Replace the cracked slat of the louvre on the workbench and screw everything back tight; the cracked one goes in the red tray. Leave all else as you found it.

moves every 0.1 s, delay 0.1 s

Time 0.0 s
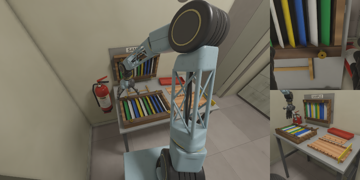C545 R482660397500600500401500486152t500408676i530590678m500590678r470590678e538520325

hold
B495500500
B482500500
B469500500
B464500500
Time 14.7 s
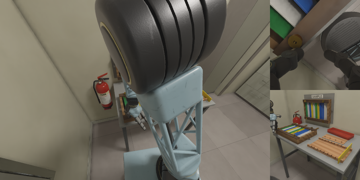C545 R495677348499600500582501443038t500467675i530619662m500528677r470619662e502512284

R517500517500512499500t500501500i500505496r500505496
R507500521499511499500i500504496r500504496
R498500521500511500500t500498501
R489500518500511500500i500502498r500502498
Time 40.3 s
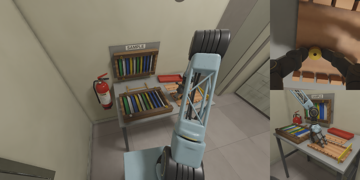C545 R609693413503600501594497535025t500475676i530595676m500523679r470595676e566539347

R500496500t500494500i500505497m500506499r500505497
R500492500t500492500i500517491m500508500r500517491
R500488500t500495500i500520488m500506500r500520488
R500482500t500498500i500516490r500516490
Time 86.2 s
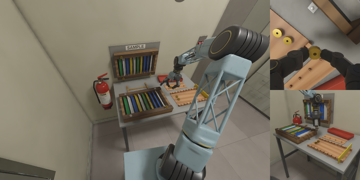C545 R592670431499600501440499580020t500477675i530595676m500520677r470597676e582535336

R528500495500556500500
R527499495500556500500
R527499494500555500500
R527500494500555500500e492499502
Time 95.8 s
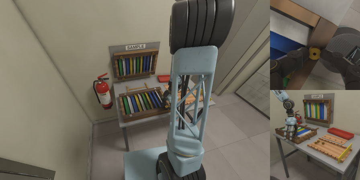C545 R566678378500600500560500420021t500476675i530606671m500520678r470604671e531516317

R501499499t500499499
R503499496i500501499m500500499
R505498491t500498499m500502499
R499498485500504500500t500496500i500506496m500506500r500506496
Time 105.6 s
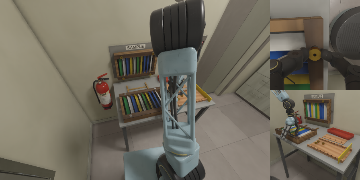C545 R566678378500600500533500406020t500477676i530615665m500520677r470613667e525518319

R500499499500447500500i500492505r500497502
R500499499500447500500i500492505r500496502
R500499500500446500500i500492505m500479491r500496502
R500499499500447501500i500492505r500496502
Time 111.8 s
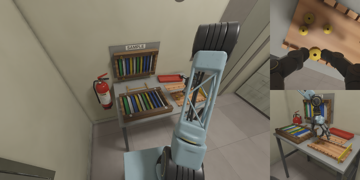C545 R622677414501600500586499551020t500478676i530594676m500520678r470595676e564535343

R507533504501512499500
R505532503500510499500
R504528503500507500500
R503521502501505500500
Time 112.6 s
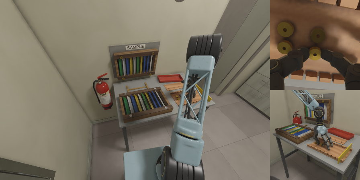C545 R625694416502600501594498535020t500478676i530594676m500520678r470595676e567545353

R500500500
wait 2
Rt500512496m500482493r500499500
R500499500t500505499m500493498
Rt500499500m500500501r500501500
Rm500501500r500501500
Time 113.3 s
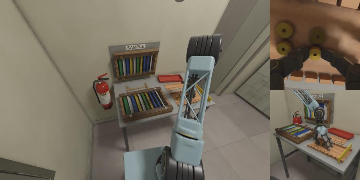C545 R624694416502600501593498535021t500477676i530594676m500521678r470594676e567545352

hold
Rt500499500m500500499
R500497499t500497499m500502499
R500494499t500493499i500509496m500506499r500508496
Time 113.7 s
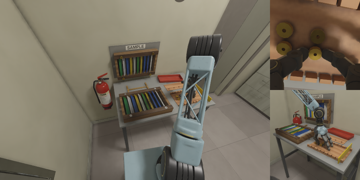C545 R624694416502600501593498535024t500475676i530594676m500523678r470596676e567545352

R500486500t500491500i500519490m500508500r500517491
R500480500t500493500i500523486r500517490
R500471500i500519486r500516489
R499466500499500501500t500499500i500511492m500501500r500513490
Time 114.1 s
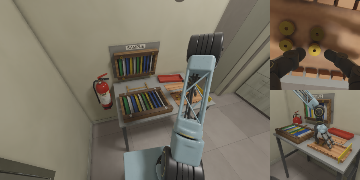C545 R625688416502600501594498535039t500468676i530613666m500530678r470611668e566541349

R500464500499500502500i500508493r500511491
R500466501i500505496r500508494
R501473500i500503497
R499482500
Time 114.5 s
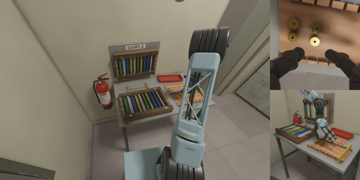C545 R624674416501600500594499535040t500467676i530623658m500530678r470624658e564536344

R499492500499500501500i500501499
hold
hold
hold
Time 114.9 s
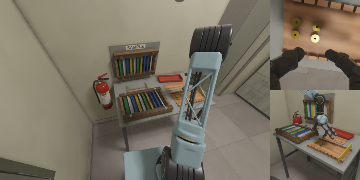C545 R624671416500600500594500535040t500467676i530625657m500530678r470625657e564535343

hold
Rt500497501m500503501
Rt500483506m500517505
Rt500461506m500538505
Rt500448501m500547501
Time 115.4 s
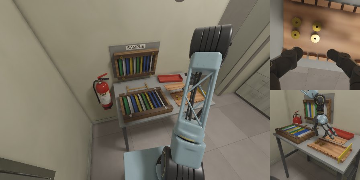C545 R624671416500600500594500535069t500454681i530625657m500546683r470625657e564535343

Rt500457497m500545496
hold
Rt500483494
Rm500504498
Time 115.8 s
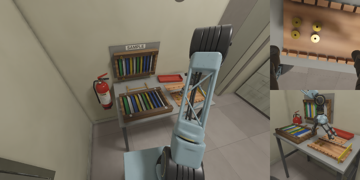C545 R624671416500600500594500535152t500412678i530625657m500590679r470625657e564535343

Rt500495498
R499499499t500502499m500497499
R496499497t500507500m500493500
R488498492500501500500t500510500m500490500
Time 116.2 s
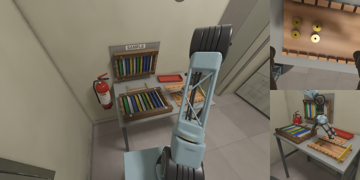C545 R624670416500600500594500535152t500411676i530625657m500587678r470625657e563535343

R479498486t500510500m500490500
R469498479500502500500t500510500m500490500
R461498473500502500500t500508499m500490499
R453498468500503500500t500507499m500489499
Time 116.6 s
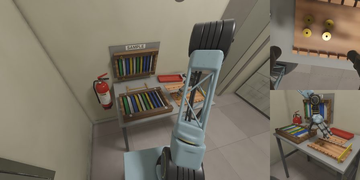C545 R610670407500600500594500533125t500424676i530625657m500572678r470625657e557529336

R449499465500503500500t500506500m500489500
R447500464499503500500t500506500m500489500
R447500465499503500500t500507500m500489500
R448500465499503501500t500508500m500489500
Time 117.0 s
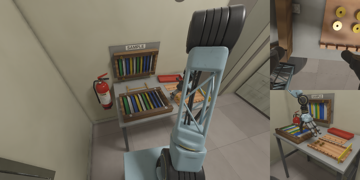C545 R592670394501600500596499529108t500429676i530625657m500560678r470625657e547520324

R450501466499503501500t500509500m500489500
R455505469t500509500m500488499
R460509474499502500500t500509500m500488494
R469512480t500509500m500488489
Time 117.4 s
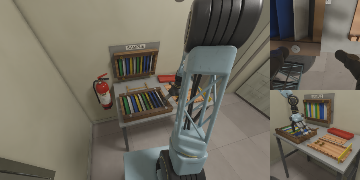C545 R572672381501600500597499525081t500439676i530625657m500544675r470625657e540515314

R479514486t500509500m500489485
R488513491500501501500t500509500m500490488
R493510495t500509498m500490492
R497506498t500510493m500491497
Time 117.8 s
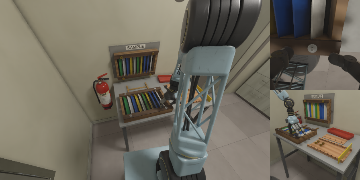C545 R567676378500600500597500524061t500448676i530625657m500533661r470625657e538515314

Rt500511489m500498499
R500501500t500511485m500497500
Rt500511487m500497500
Rt500510491m500497500
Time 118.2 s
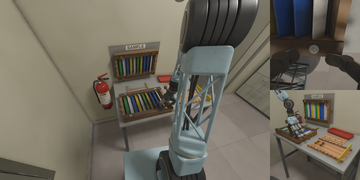C545 R566677378500600500597500524042t500463662i530625657m500528660r470625657e538515315

Rt500508496
Rt500506499
Rt500495504i500499501m500496499
Rt500503501i500501500m500499500
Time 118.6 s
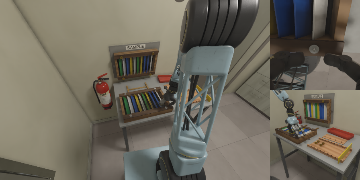C545 R566677378500600500597500524033t500469658i530625657m500525660r470625657e538515315

hold
Rm500502500
Ri500499501
Rm500501500
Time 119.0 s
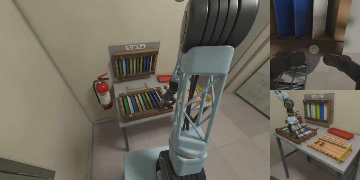C545 R566677378500600500597500524031t500472658i530624658m500526660r470625657e538515315

R500501500i500501499
R500504500
R500508500
R500512500
R501513500
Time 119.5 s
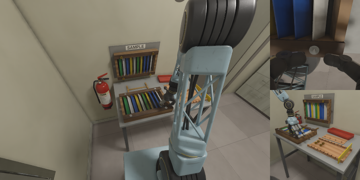C545 R566679378500600500597500524030t500472658i530624658m500526660r470625657e539516317

R501512500
R500509500
R499505500
R499503500
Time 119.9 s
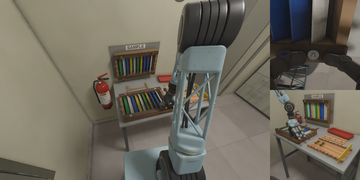C545 R567684378500600500597500524030t500472658i530623658m500526660r470625657e539518321

R500501500
hold
hold
R500501500t500501500m500499500
Rt500505500m500495500
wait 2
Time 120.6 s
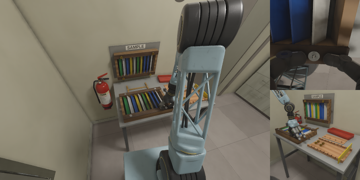C545 R566684378500600500597500524026t500474658i530623658m500523660r470625657e539518321

Rt500503500m500496500
Rt500503500m500496500
Rm500496500
R501501500t500503500m500496500
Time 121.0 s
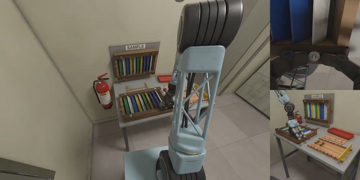C545 R566684378500600500597500524017t500478658i530623658m500518660r470625657e539518321

Rt500504500m500496500
Rt500500501m500499500
Rt500501499i500500499m500498499r500499501
Rt500502498i500496503m500496497r500495504
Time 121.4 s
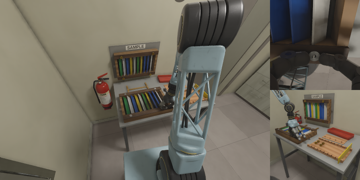C545 R567684378500600500597500524015t500479658i530623659m500517660r470625657e539518321

Ri500493506m500496498r500492507
R500500500t500503499i500494505m500495498r500492506
R500498500i500496503r500492506
R500494500i500497502r500492506
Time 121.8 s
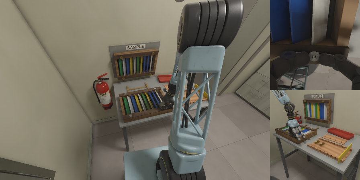C545 R567684378500600500597500524015t500479658i530614666m500516660r470615665e539518321

R500488500i500497502r500492505
R500481500i500497502r500492505
R500476500i500496502
R504475505500495500500i500496502r500494503
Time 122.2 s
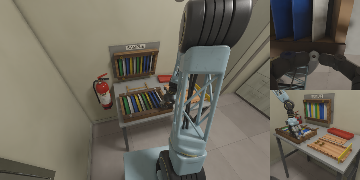C545 R567677378500600500597500524015t500478658i530610669m500516660r470607670e538515315

R509477513500488499500i500496502r500494503
R517483525500478499500i500495503
R525490536500468499500i500494503r500497502
R532495545501460499500
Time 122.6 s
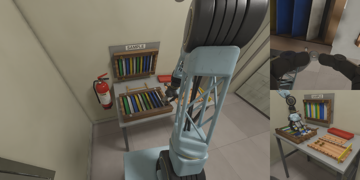C545 R574670389501600500583499556015t500478658i530603672m500516660r470601673e541515315

R535499548501457499500
R535499548501457499500i500498501
R535500548502457499500
R535500549503456499500
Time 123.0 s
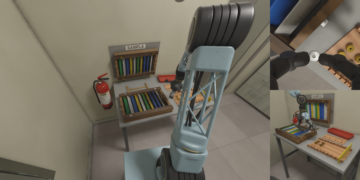C545 R587670406501600502543498590015t500478658i530601673m500516660r470600674e552522327

R536500549503455499500
R536500549502455500500
R536501550502456500500
R536501550503456500500
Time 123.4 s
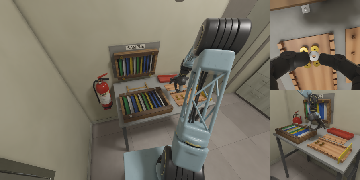C545 R601670425499600504482496598015t500478658i530600674m500516660r470600674e567531337

R535500550503455501500
R536500551503454501500
R537500551502454501500
R535501548502457501500
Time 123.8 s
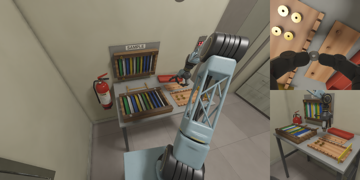C545 R618669448494600504423493563015t500478658i530600674m500516660r470600674e584546347

R532500545502460501500
R529501542502463501500
R526503537502467501500
R522507534501471501500
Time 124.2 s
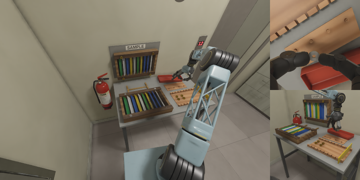C545 R628670462491600501403491523015t500478658i530600674m500516660r470600674e596567357

R519511529501475500500
R516519525501478500500
R512526519501483500500
R508533513501489500500
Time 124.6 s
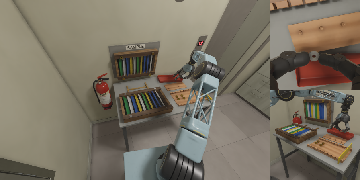C545 R636676472489599499401489492015t500478658i530600674m500516660r470600674e600589367

R504536509501494499500
R502536505500496499500
R502534505500496500500
R502531504500497500500
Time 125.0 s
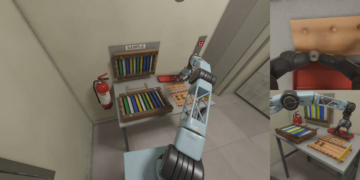C545 R637691474489599498402489484015t500478658i530600674m500516660r470600674e600602371

R502524503501498500500
R501515501
R501509500
R500506500
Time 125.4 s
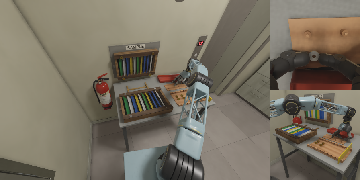C545 R638698475489599498402489482015t500478658i530600674m500516660r470600674e601607372

R500503500
hold
hold
Rt500502499m500498499
R500500500t500501500m500499500
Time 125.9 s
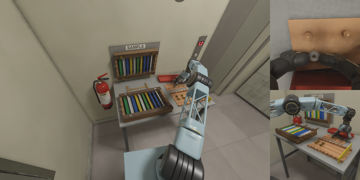C545 R638698475489599499402489482015t500479658i530600674m500516660r470600674e601607372

Rt500499500m500501500
hold
Rt500498500m500502500
R499499500t500497500m500502500
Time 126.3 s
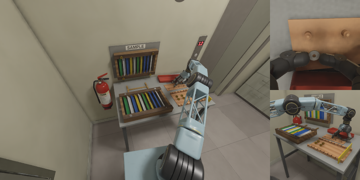C545 R638698475489599498402489483016t500478658i530600674m500517660r470600674e601607372

R499498500t500494500m500505500
R500496500t500492500i500512493m500507500r500512493
R500492500500499500500t500496500i500518489r500516490
R500486500i500518488m500504500r500516489
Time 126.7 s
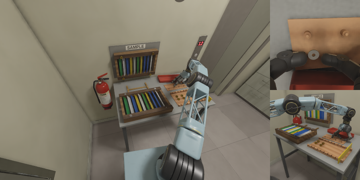C545 R638697475489599498402489482029t500472658i530609669m500523660r470609669e601606372

R500480500i500514490m500502500r500513490
R500476500i500508493r500510492
R500473500i500505495r500507494
R500471500i500503497
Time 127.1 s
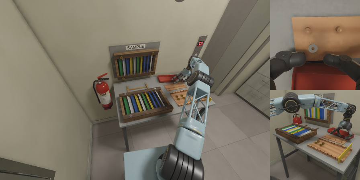C545 R638687475489599498402489482030t500472658i530623658m500525660r470623658e600602371

R500470500r500502498
R499470500500501500500
R496471498500504500500
R491474496500509499500
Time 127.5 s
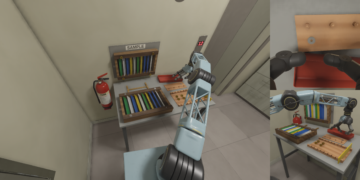C545 R637676475489599499402489484030t500472658i530625657m500525660r470624657e599597370

R483480492499517499500
R475485489499525499500
R468491486500532500500
R463495484500537499500
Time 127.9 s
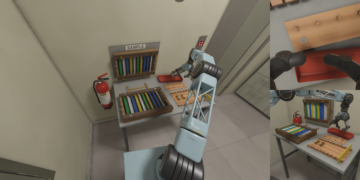C545 R628670472491600502402491515030t500472658i530625657m500525660r470624657e596578364

R460498482500540499500
R458499482499541499500
R459498482499542500500
R459499482499542500500
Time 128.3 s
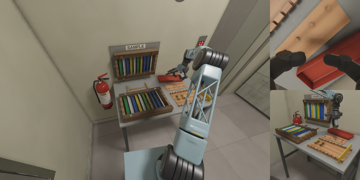C545 R612670465495600505425493566030t500472658i530625657m500525660r470624657e584559358

R459499483498542499500
R458500482498541499500
R458500483498541500500
R459500482498542500500
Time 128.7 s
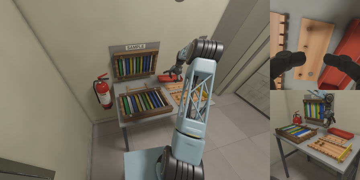C545 R596670458499600506474494596030t500472658i530625657m500525660r470624657e568548355

R459499483498542500500
R458500483498542500500
R457499483498542501500
R458500482498543501500
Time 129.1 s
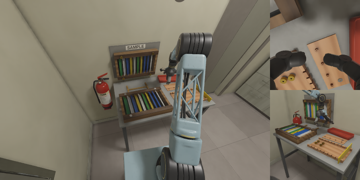C545 R579670451501600504532496595030t500472658i530625657m500525660r470624657e551542353

R457500482498544501500
R457501482498544501500
R458504483499542501500
R461510483499540501500
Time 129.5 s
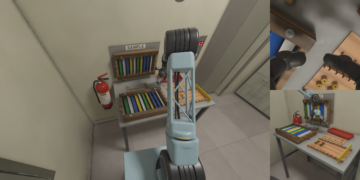C545 R562670444501600501581498559030t500472658i530625657m500525660r470624657e536538350

R468514487499533501500
R477515490499524501500
R487513494499514501500
R494510497500507501500
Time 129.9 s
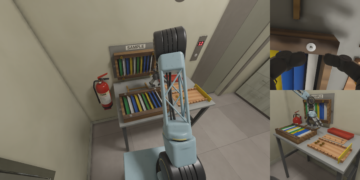C545 R552676440500600500596500526030t500472658i530625657m500525660r470624657e527539349

R497506499
R499502499500501500500
hold
hold
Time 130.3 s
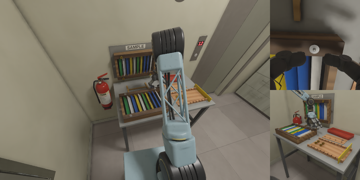C545 R551677439500600500597500524030t500472658i530625657m500525660r470624657e527539350

R500500500
R500502500
R500507500
R500512501
R500515501
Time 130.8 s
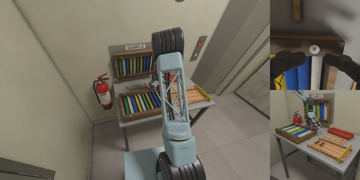C545 R551679440500600500597500524030t500472658i530625657m500525660r470624657e527540351

R500514501500499500500
R501510500
R501506500
hold
